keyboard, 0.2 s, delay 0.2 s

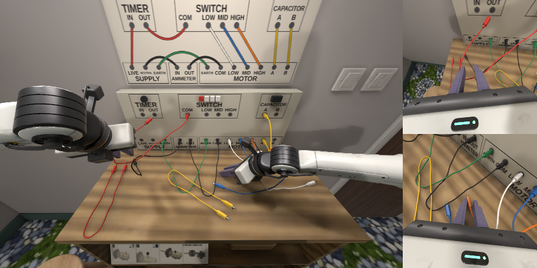R 98 446 365, -43 76 48, 74 0 67, 18. L -240 287 309, -18 79 58, 96 1 28, 27. Base. Head 1 35. Camera 1323, 0 57 82, 100 0 0

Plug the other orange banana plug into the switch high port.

R> x1 L> r1 s1
